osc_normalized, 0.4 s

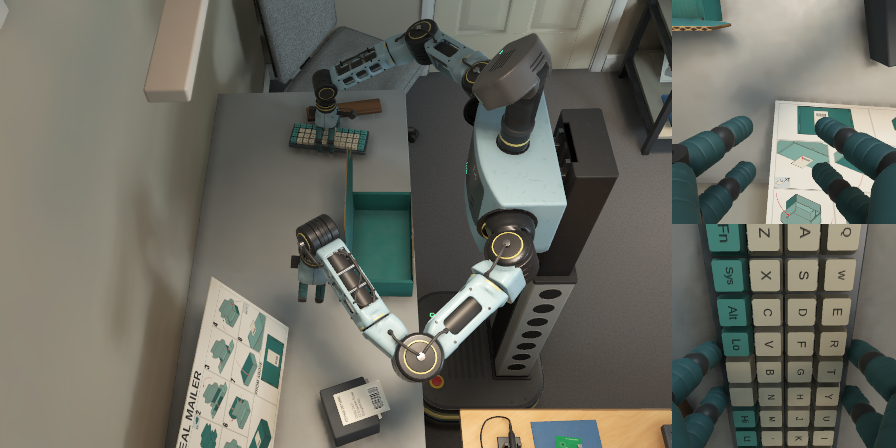R 477 -449 827, 0 0 -100, 16 99 0, 81, tips 19 -48 131, 19 49 132, -19 49 131, -19 -49 132. L 488 202 1070, 14 -1 -99, 1 100 -1, 41, tips 18 29 131, 19 -29 131, -19 -29 131, -19 29 131. Base. Camera 355 916 2409, 5 -55 -83, -100 -2 -5

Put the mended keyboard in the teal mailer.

[-0.004, 0.002, 0.238, 0.000, 0.000, 0.000, -0.19, 0.000, 0.000, 0.000, 0.000, 0.000, 0.000, 0.000, -0.007, -0.006, 0.000, 0.000, 0.000, -0.002, 0.001, 0.001, 0.000, 0.000, 0.000, 0.26, 0.000, 0.000, 0.000, 0.000, 0.000, 0.000, 0.000, 0.000, 0.000, 0.000, 0.000, 0.000, 0.000, 0.000, 0.000]
